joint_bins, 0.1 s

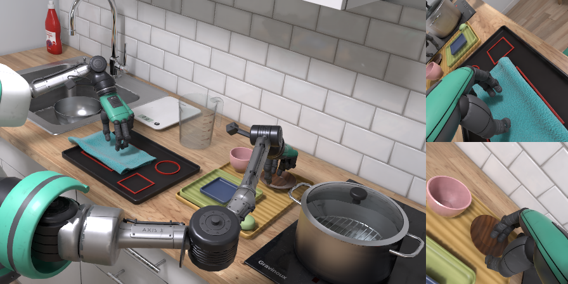R joints 100 70 -75 80 75 -59 16, 649 -463 57, 12 -2 -99, 99 -9 13, 30, tips 15 24 125, 24 69 126, 6 69 125, -10 41 66, -21 39 60. L joints 98 14 -65 56 108 -94 -66, 577 4 48, -1 1 -100, 36 93 1, 46, tips 15 -16 124, 23 -77 125, 6 -77 125, -10 -40 66, -22 -39 60. Torso joints 169. Base. Camera -488 -756 779, 81 34 -48, 43 -90 8

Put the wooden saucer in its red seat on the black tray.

128 128 128 128 128 128 128 79 128 128 128 128 128 128 128 128 128 128 128 128 128 128 128 126 128 128 129 127 129 127 124 128 128 128 128 128 128 128 128 128 128 128 128 128 128 128 128 128 128 128
